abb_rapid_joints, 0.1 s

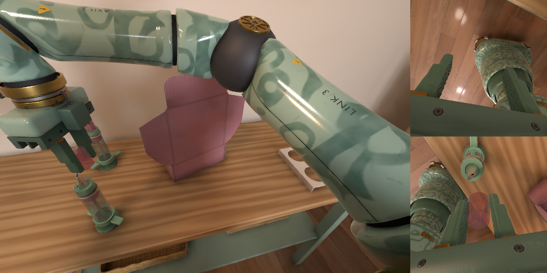R joints 124 -1 -92 71 -109 118 -26, 502 52 232, -1 -1 -100, 85 -53 0, 28. L joints 128 63 -95 136 149 -116 -73, 362 245 181, 0 1 -100, -8 -100 -1, 66. Torso joints 233. Base. Head -29 37. Camera 189 -41 461, 70 -38 -60, -48 -88 0
T_ROB_R: MoveAbsJ [124.1,-0.6,-91.6,70.9,-109.0,118.3,-25.5], vmax, fine, tool0;
T_ROB_R: g_MoveTo 28.2;
T_ROB_L: MoveAbsJ [128.2,63.4,-95.4,136.0,148.7,-115.9,-73.2], vmax, fine, tool0;
T_ROB_L: g_MoveTo 66.1;
Set_torso [233.4];
Set_base [0.0,0.0,0.0];
Set_head [-28.5,37.2];

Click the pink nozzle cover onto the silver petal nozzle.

T_ROB_R: MoveAbsJ [123.0,-4.2,-92.2,65.8,-109.2,117.1,-26.9], vmax, fine, tool0;
T_ROB_R: g_MoveTo 0.0;
T_ROB_L: MoveAbsJ [128.1,63.4,-95.3,136.0,148.7,-115.8,-73.3], vmax, fine, tool0;
Set_base [0.0,-0.1,0.0];
Set_head [-28.4,37.2];
